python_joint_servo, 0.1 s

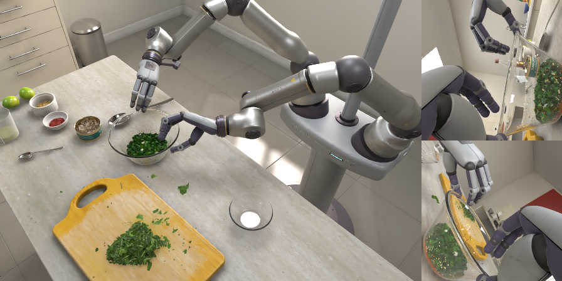R joints 30 32 88 -107 -51 34, 651 -390 110, 60 17 -78, 45 74 50, 33, tips 17 28 136, 25 76 138, 5 80 138, -14 79 134. L joints -37 56 83 0 -31 -61, 681 -199 106, 85 -17 -50, -13 85 -51, 34, tips 17 -28 136, 25 -77 138, 5 -80 138, -14 -78 134. Camera 1040 409 831, -45 -53 -72, -76 65 0
right.servo_j([0.523, 0.551, 1.529, -1.864, -0.899, 0.589])
right.gripper.move(0.033)
right.move_thumb(0.017, 0.028, 0.136)
right.move_index(0.025, 0.076, 0.138)
right.move_middle(0.005, 0.080, 0.138)
right.move_ring(-0.014, 0.079, 0.134)
left.servo_j([-0.651, 0.978, 1.443, 0.002, -0.536, -1.057])
left.gripper.move(0.034)
left.move_thumb(0.017, -0.028, 0.136)
left.move_index(0.025, -0.077, 0.138)
left.move_middle(0.005, -0.080, 0.138)
left.move_ring(-0.014, -0.078, 0.134)

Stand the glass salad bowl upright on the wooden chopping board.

right.servo_j([0.511, 0.578, 1.552, -1.820, -0.874, 0.529])
right.gripper.move(0.035)
right.move_thumb(0.016, 0.025, 0.137)
right.move_index(0.025, 0.077, 0.138)
right.move_middle(0.005, 0.078, 0.138)
right.move_ring(-0.015, 0.079, 0.134)
left.servo_j([-0.646, 1.025, 1.418, -0.023, -0.556, -1.038])
left.gripper.move(0.036)
left.move_thumb(0.016, -0.025, 0.137)
left.move_middle(0.005, -0.078, 0.138)
left.move_ring(-0.015, -0.078, 0.134)
